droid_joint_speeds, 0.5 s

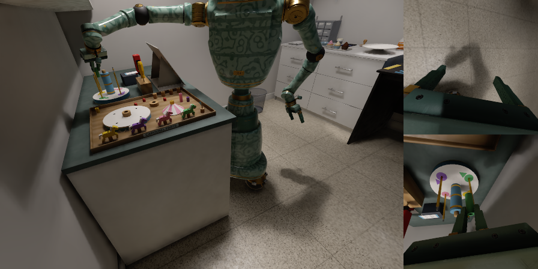R joints 112 68 -123 58 -143 104 -106, 420 -726 1013, -25 -53 -81, 91 -42 0, 16. L joints -30 34 -61 65 -24 -63 62, -124 393 538, 8 46 -89, 84 45 31, 110. Torso joints 337. Base. Camera 1197 164 1233, -77 -31 -55, -33 94 -6

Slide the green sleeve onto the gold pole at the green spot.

[0.15, 0.20, 0.03, -0.06, -0.05, -0.20, -0.40, 0.89, 0.00, 0.00, 0.00, 0.00, 0.00, 0.00, 0.00, 0.00, 0.000, 0.000, 0.000, 0.000]
